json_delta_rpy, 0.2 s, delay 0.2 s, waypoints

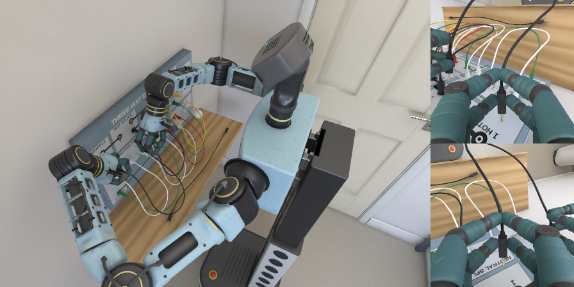R 417 114 356, 3 40 -92, 15 90 40, 0, tips 19 -7 131, 19 6 131, -19 13 131, -19 -12 131. L 447 222 346, 2 -56 -83, -8 83 -56, 0, tips 19 2 132, 19 -8 132, -19 -12 130, -19 11 130. Base. Camera 2 545 1016, 26 -62 -74, -90 -43 5

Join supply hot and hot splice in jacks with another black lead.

{"right": {"position": {"x": 47.3, "y": 6.9, "z": 10.4}, "rotation": {"roll": 2.0, "pitch": -2.6, "yaw": 7.9}, "thumb": {"thumb_x": 0.0, "thumb_y": 2.5, "thumb_z": -0.9}, "index": {"index_x": 0.0, "index_y": -4.9, "index_z": -2.4}, "middle": {"middle_x": 0.0, "middle_y": -5.8, "middle_z": -2.3}, "ring": {"ring_x": 0.0, "ring_y": 5.9, "ring_z": -2.3}}, "left": {"position": {"x": 16.0, "y": -14.5, "z": 23.2}, "rotation": {"roll": -2.0, "pitch": -1.6, "yaw": -4.0}, "thumb": {"thumb_x": -0.1, "thumb_y": -15.3, "thumb_z": -8.9}, "index": {"index_x": 0.0, "index_y": 22.8, "index_z": -13.2}, "middle": {"middle_x": 0.0, "middle_y": 17.0, "middle_z": -8.4}, "ring": {"ring_x": 0.0, "ring_y": -17.4, "ring_z": -8.5}}, "base": {"forward": -0.4, "left": 0.0, "turn_left": 0.0}}
